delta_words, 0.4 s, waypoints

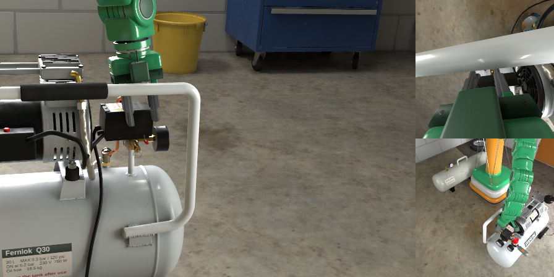R -98 433 1175, 18 98 -8, -94 14 -31, 39. Camera 884, 3 37 93, 100 -7 0

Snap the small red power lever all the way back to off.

R right 9 down 42 near 4 tipaway 1
